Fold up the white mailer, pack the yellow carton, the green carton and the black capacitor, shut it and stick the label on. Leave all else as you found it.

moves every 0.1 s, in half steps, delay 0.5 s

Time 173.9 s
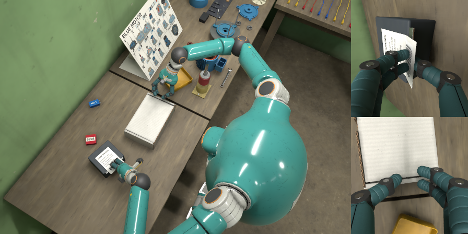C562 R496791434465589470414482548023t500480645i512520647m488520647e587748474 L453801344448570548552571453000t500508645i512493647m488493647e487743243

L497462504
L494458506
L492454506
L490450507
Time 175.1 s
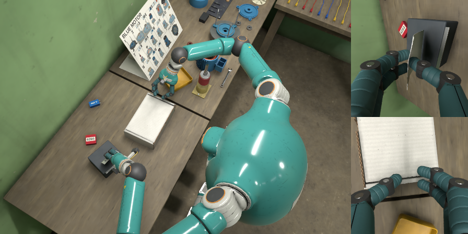C562 R496791434465589471414482548023t500480645i512520647m488520647e587748474 L449777348448571548552570451000t500506644i512494647m488494646e484730245

L559504589495558496500
L554506592501560497500
L551508595504560498500
L549508596505558497500
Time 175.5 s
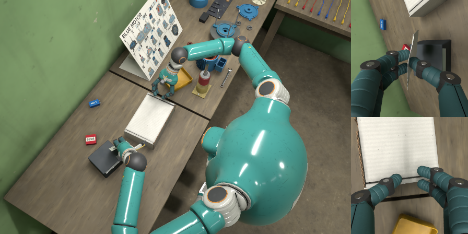C562 R496791434465589471414482548023t500480645i512520647m488520647e587748474 L462774362469576557535565432000t500506644i512494647m488494646e479730254

L547508595508558498500
L545510596513556500500e491532593
L540510592515552499500
L524506557511534499500t500492497i500510495
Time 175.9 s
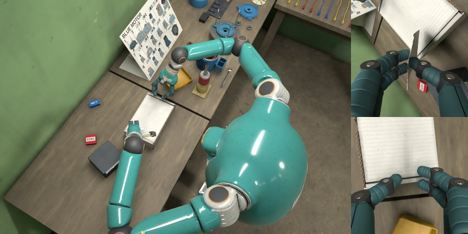C562 R496791434465589471414482548023t500480645i512520647m488520647e587748474 L475776382498577563503563423000t500506644i512494647m488494646e472736270

hold
hold
L501500497
L501504502
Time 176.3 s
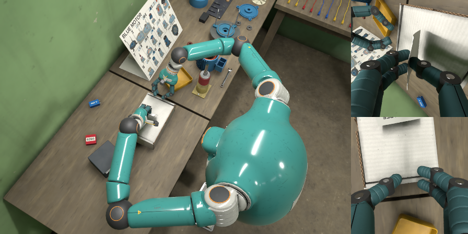C562 R496792434465589471414482548023t500480645i512520647m488520647e587748474 L485777403526572564474570433000t500506644i512494647m488494646e470743291

L501514506
L503524510
L502528504
R499500498 L497528495
